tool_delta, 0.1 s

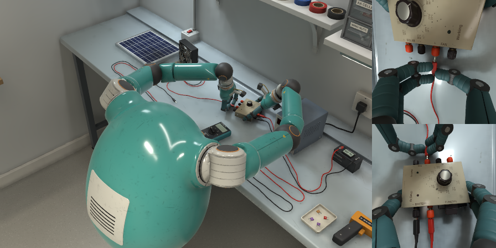R 275 1126 1418, -52 77 38, 57 -2 82, 103, tips 0 -59 146, 12 61 147, -12 61 146. L 184 1134 1468, 19 94 29, -50 34 -80, 1, tips 0 10 129, 12 -10 131, -12 -7 131. Base. Camera 1147, -1 65 76, 100 1 0

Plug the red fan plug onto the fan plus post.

R499498504502500502485t500544496i500455497m500459499 L505500500500500500499t500479482i500521486m500519486 B500500500
